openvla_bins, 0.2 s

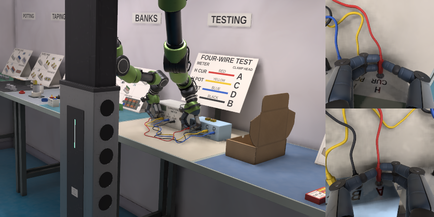R 134 106 2048, -13 94 30, -70 -30 65, 6, tips 0 -14 128, 12 9 131, -12 9 130. L -52 59 2242, 3 100 8, -62 -4 78, 5, tips 0 13 127, 12 -8 130, -12 -9 130. Base. Camera 528, 5 -98 -19

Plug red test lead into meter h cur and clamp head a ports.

128 128 128 128 128 128 0 128 130 126 128 126 127 128 126 126 128 128 128 128 128 128 0 128 128 128 128 128 128 128 128 128 128 128 128
